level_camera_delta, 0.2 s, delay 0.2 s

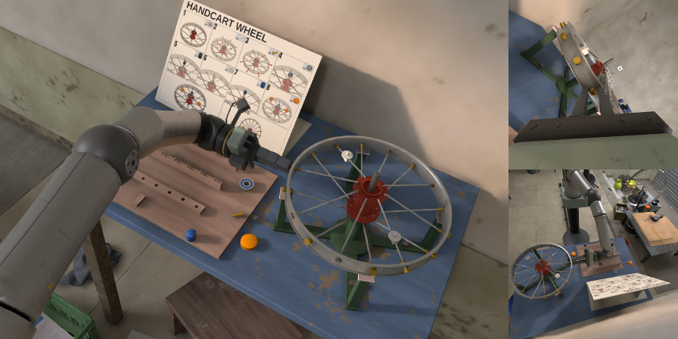R 133 787 709, 89 0 -45, -20 -90 -39, 19. Camera 916, 6 75 66, 100 -9 0

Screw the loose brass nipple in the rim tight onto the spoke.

R501501500425500538500
